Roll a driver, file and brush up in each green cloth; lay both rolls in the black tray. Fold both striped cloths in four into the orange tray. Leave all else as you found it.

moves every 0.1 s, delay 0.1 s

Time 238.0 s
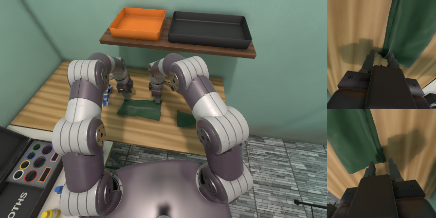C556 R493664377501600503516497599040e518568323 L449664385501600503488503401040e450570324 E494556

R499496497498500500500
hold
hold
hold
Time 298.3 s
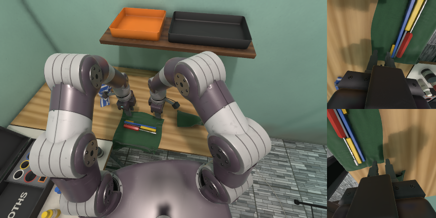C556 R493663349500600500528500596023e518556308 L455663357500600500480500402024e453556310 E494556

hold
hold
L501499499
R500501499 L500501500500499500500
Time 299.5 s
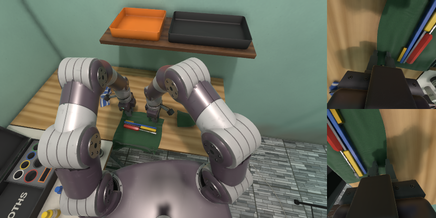C556 R491674348500600500531499595023e515562312 L454674359500600500484500401024e453563315 E494556

R500503500 L500503499
L500501499500500500497
hold
hold
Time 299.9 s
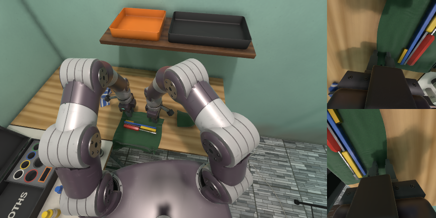C556 R490675349500600501531499595023e514563313 L453675360500600501484501401021e452563316 E494556

hold
hold
R500502497500500500494 L500501497499500500497
R499502496 L499502495499500500492
R499502494500500500497 L499502493
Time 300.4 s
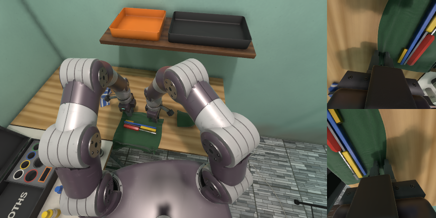C556 R490675348500600501531499595017e514563312 L453674359500600501484501401013e452563316 E494556

R499502493500500500492 L499502492500500500495
R499502495
R500502497499500500497 L500502496
hold
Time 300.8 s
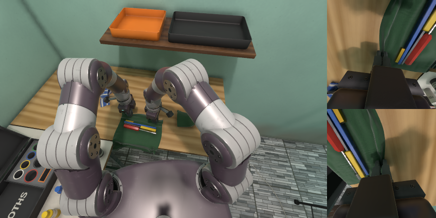C556 R490675347500600500531499595003e514562312 L453674358500600501484501401006e452562315 E494556

R500502498500500500505
R500502498500500500497 L500502497499500500497
R501502498500500500497
hold
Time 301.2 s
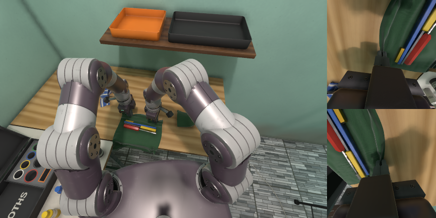C556 R490675347500600501531499595002e514562312 L453674358500600501484501401002e452562315 E494556

hold
L500502498499500500497
R501502498499500500497
hold
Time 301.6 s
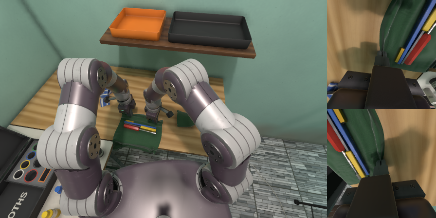C556 R490675347500600500531500595002e514562312 L453674358500600501485501401002e452562315 E494556

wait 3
R501499499 L501498499
R502496500 L501496500
R502496503 L501496502
R501497505 L501497504
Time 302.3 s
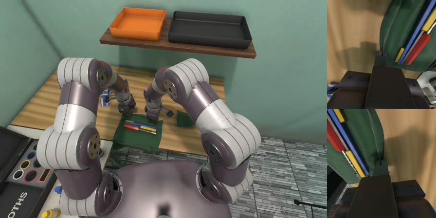C556 R490674347500600500531500595002e515562311 L453674358500600500485500401002e452562314 E494556

R501499506 L501498505
R502499507501500500500 L501499506
R502499510501499500500 L502500508501500500500
R503499513502497500500 L503499511502500500500
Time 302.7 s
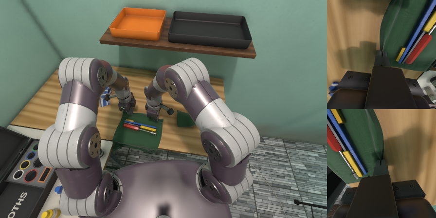C556 R491674350500600500531500595002e515563313 L454673360500600500484500401002e453563316 E494556

R504500515502497499500 L503499513502500500500
R503499516502497499500 L502500513502500500500
R503499515502497500500 L502499514502500500500
R503499515502496500500 L503499513502500500500
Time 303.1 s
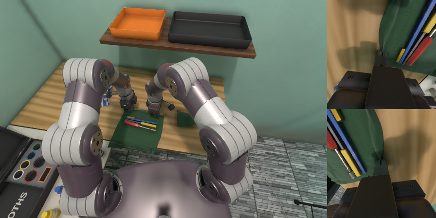C556 R492674357501600502527497596002e516565316 L455673366500600502484502401002e453565318 E494556

R504499515502496499500 L503499512502500500500
R504499515502497499500 L502499513502500500500
R503499515502497500500 L502499513
R503499515502496500500 L503499513502500499500
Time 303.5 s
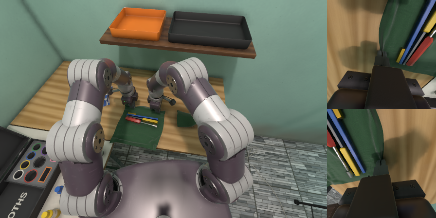C556 R493674364501600505522495598002e516567319 L456673372501600505484505401002e454568320 E494556

R503499515502496500500 L503500513
R503500514502497500500 L502499512502500500500
R502499510 L502499509
R502499505 L501499505
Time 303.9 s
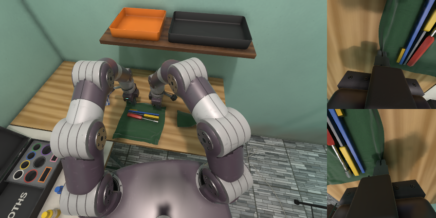C556 R494674370501600507517493598002e517569321 L457673378501600507484507401002e454570322 E494556

R501499503 L501499503
R501499503 L501499503
hold
hold
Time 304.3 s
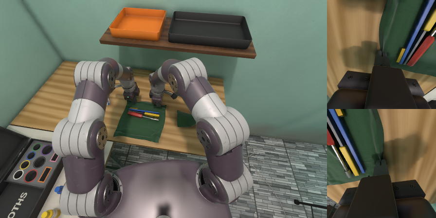C556 R495674372501600507517493598002e517569322 L457673380501600507484507401002e454571323 E494556

hold
hold
R500499499
hold
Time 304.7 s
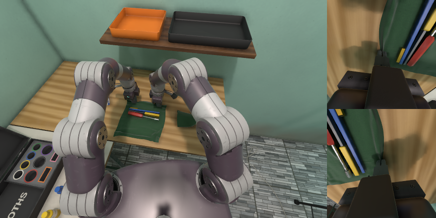C556 R495674372501600507517493598002e517569322 L457673380501600507484507402002e454571323 E494556

R499499499
hold
hold
hold
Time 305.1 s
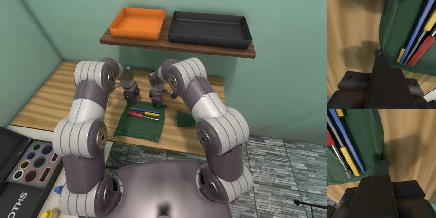C556 R494674372501600507517493598002e517569322 L457673380501600507484507402002e454571323 E494556

R500492497498500500500 L500493497498500500500
R500485494496500500500 L499486495496500501500
R499483493496500501500 L499484494496500501500
R499484493496500501500 L500485493496500501500
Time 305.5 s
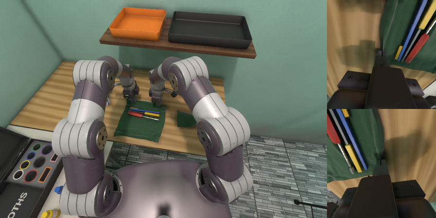C556 R494669370500600503517497599002e518567321 L456669378500600503484503401002e454569322 E494556

R499486488 L499487488
R498488482 L498489484499500500500
R496488478 L497489481
R496489479 L497490481
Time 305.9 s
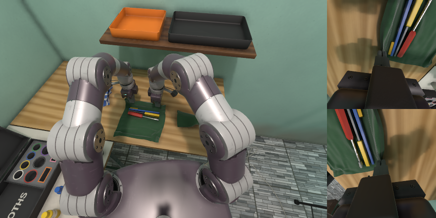C556 R493663364500600501517499599002e518561316 L456664372500600501484501401002e454563317 E494556

R497496480 L497496482
R498503481499499500500 L498502483
R498506482 L498504483
R497506482 L497504483
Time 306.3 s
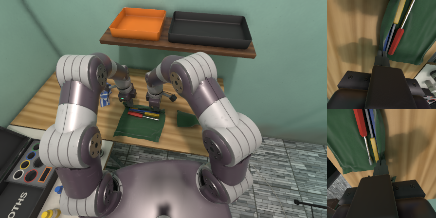C556 R492664356500600500516499599002e518558312 L454664365500600501484501401002e453559313 E494556

R497507484 L498504486
R498508489 L499505489
R499509491 L499506491
R500508491 L499505492
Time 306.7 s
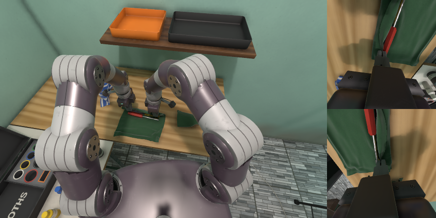C556 R490668350500600500516500599002e516559311 L454667360500600501484501401002e453558312 E494556

R500504494 L500502495
hold
hold
L500500499
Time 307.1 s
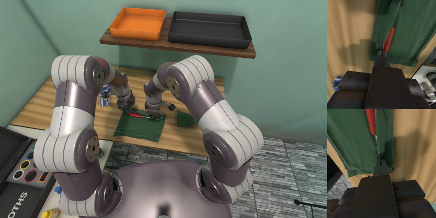C556 R490669349500600500516500599002e516559310 L453667359500600501484501401002e453558312 E494556

hold
hold
hold
L500499499
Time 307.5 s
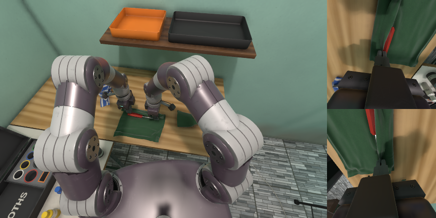C556 R490669349500600500516500599002e516559310 L453668359500600501484501401002e452558312 E494556

hold
hold
R500500498500500500510 L500500498500500500510
R500500496500500500514 L500501496500500500514
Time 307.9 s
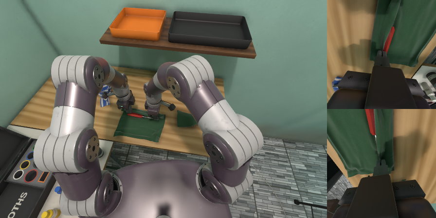C556 R490669349500600500516500599004e516559310 L453668358500600500484500401012e452558312 E494556

R500500495 L500501495
R500500496500500500504 L500500496500500500504
R500500496 L500499497
R499500495 L500499496
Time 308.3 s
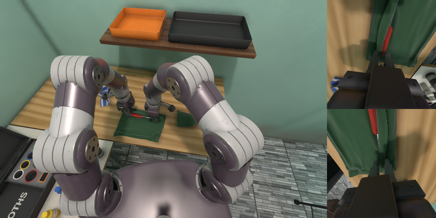C556 R490669347500600500516500599020e516559310 L453668357500600500484500401020e452558311 E494556

R499501494 L499499493
R499502492 L499499491
R499502491 L499499491
R499502491 L499500490
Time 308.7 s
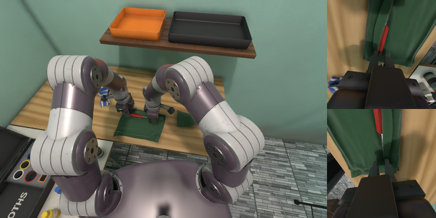C556 R490671344500600500516500599020e515559308 L452668354500600501484501401020e452557310 E494556

R499502491 L499501490
R499502491 L499502491
R499502491 L499504491
R499501491500500500503 L499503490499500500503
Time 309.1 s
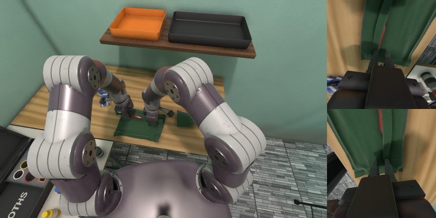C556 R489671341500600501516499599020e514558307 L452669351500600501484501401020e452556308 E494556

R498494488 L499498485
R497487486 L499492482
R498489490 L500491487
R500495495
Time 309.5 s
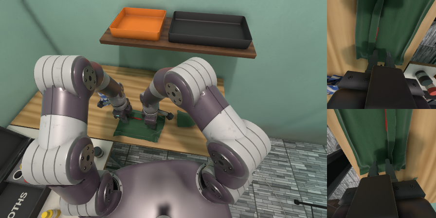C556 R488667336500600501516499599023e515555303 L451666345500600500484501401023e451552304 E494556

hold
hold
hold
L500499499
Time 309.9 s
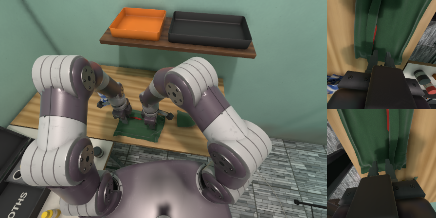C556 R488667336500600501516499599023e515555303 L451667344500600500484500401023e451552304 E494556

hold
hold
R498498490 L499498489
R497497481 L498497478
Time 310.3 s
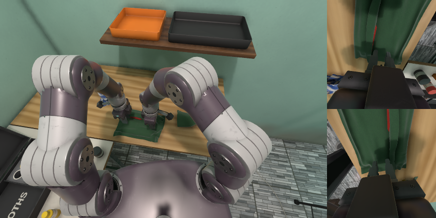C556 R487667334500600501516499599023e515554301 L451666342500600500484500401023e451552302 E494556

R497496477499500500500 L498496473
R496496477 L498497473
R496497478 L498497475
R497497480 L498497477
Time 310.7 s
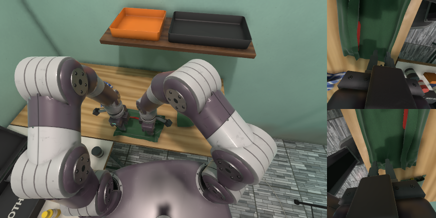C556 R486666325501600500516500599023e515552296 L450665332500600500484500401023e451548296 E494556

R498498487500500501500 L499498485
hold
hold
hold
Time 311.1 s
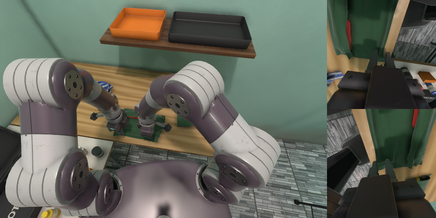C556 R485665322500600500516500599023e515551295 L450665328500600500484500401023e450547294 E494556

hold
R500506498 L502506500
R499513497e495510503 L502513502e501504507
R499515498 L502515503500501501500e501509515
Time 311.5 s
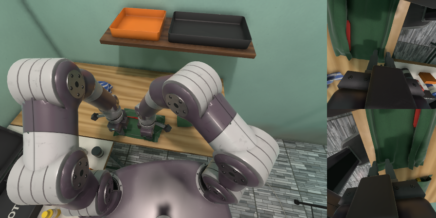C556 R485668321500600500516500599023e514553296 L450667329500600500484500401023e451548297 E494556

R500514498500499500500 L502514503e502508515
R500511499 L502511502e501507511
R500508499500500500500 L501508500e500505506
R500506499 L501505499e499504504
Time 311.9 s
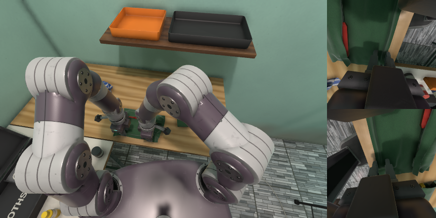C556 R484673321500600500516500599023e511556297 L450673329499600500484500401023e451552301 E494556

R501505499e498503501 L500505499e499504502
R501503499e500503501 Le500503502
hold
hold
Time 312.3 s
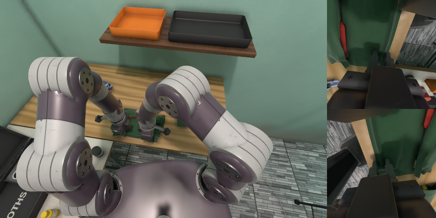C556 R484674321500600500516500599023e511557298 L450674330499600500484500401023e451552302 E494556

R501501501500500500495 L501501501500500500495
R501501503 L501501503
R502501505500500500496 L501501504500500500496
R502501505500500500492 L501501505500500500492
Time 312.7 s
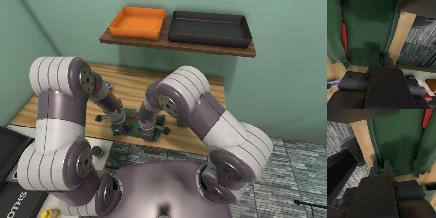C556 R485674323500600499516501599014e511557299 L451674331500600500484500401014e451552303 E494556

R501501504500500500494 L501501504500500500494
R501501502500500500497
L501501500500500500497
hold
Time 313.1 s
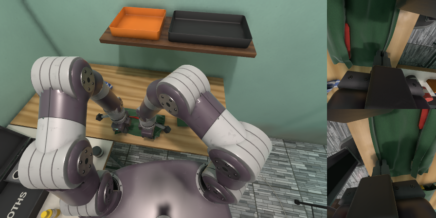C556 R485674324500600499516501599006e511557299 L451674332500600500484500401003e451553304 E494556

L500501500500500500506
R501501500501500500497 L500501500500500500497
L500501499500500500497
L500501499500500500497
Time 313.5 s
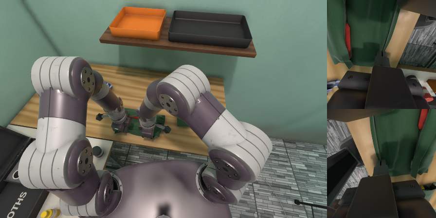C556 R485674324500600500516500599002e511557299 L451674332500600500483500401003e451553303 E494556

hold
R501501499500500500497
hold
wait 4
R501494501 L501494501
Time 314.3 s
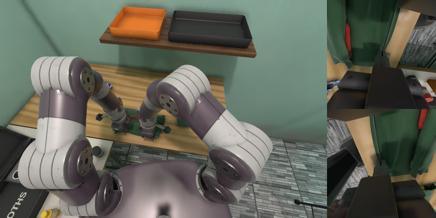C556 R485674323500600500516500599002e511557299 L451674332500600500483500401002e451553303 E494556

R501486502 L501486502
R501482503 L501481502
R502481503 L501480502
R503480509 L502480509
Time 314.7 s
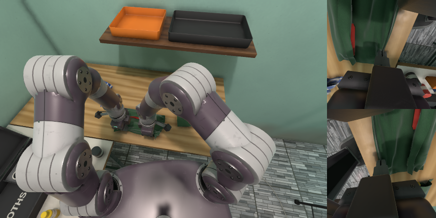C556 R485668325500600500516500599002e514553297 L451668333500600500484500401002e451548299 E494556

R504479515 L504478516
R504478518 L504477519
R504479518 L504479519
R504484518 L504484520
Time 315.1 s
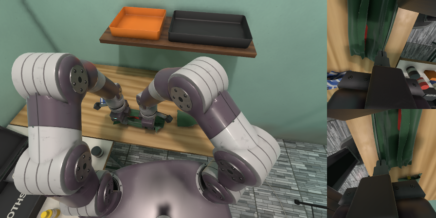C556 R486659331499600500516500599002e518549297 L452658340500600500484500401002e452546297 E494556

R504489519 L505488521
R505491521 L505491521
R505493522 L504492522
R505497526 L505496526
